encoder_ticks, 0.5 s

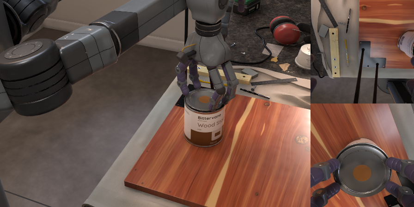R joints 103 -13 -91 66 103 -91 -76, 576 277 161, 0 0 -100, -91 42 0, 74, tips 22 -45 176, 22 48 176, -22 48 176, -22 -48 176. L joints 144 73 -129 83 -78 105 -84, 561 484 279, 0 0 -100, 0 -100 0, 151, tips 22 88 176, 22 -88 176, -22 -88 176, -22 88 176. Torso joints 637. Camera 838 -586 788, -34 73 -59, 91 40 -3
3217,1895,1009,2793,3220,1011,1184,74,22,-45,176,22,48,176,-22,48,176,-22,-48,176,3689,2880,579,2990,1163,3245,1094,151,22,88,176,22,-88,176,-22,-88,176,-22,88,176,637

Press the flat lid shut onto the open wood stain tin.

3215,1892,1009,2787,3219,1009,1181,59,21,-45,176,22,43,176,-22,43,175,-22,-43,176,3688,2880,579,2990,1163,3244,1094,151,22,88,176,22,-88,176,-22,-88,176,-22,88,176,638
